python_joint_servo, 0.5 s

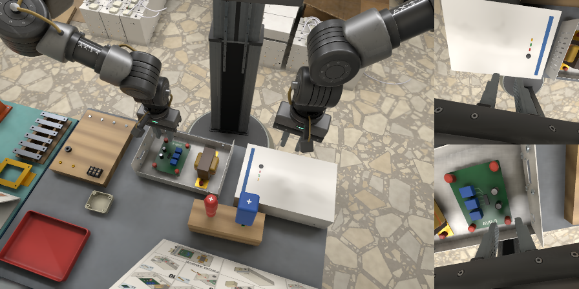R joints 80 23 -116 112 -65 -20 5, 404 -172 58, 0 0 -100, -15 -99 0, 29. L joints 106 22 -125 115 -57 2 -16, 463 184 188, 0 0 -100, -25 -97 0, 26. Torso joints 882. Base. Camera 844 47 794, -50 -6 -86, -13 99 0
right.servo_j([1.395, 0.410, -2.025, 1.958, -1.135, -0.345, 0.094])
right.gripper.move(0.029)
left.servo_j([1.845, 0.381, -2.190, 1.999, -1.002, 0.034, -0.273])
left.gripper.move(0.026)
torso.move(0.882)
base.move(0.000, 0.000, 0.000)

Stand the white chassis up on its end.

right.servo_j([1.576, 0.388, -1.941, 1.792, -1.205, -0.074, 0.146])
right.gripper.move(0.034)
left.servo_j([1.731, 0.095, -2.096, 1.748, -1.039, 0.070, 0.215])
torso.move(0.880)
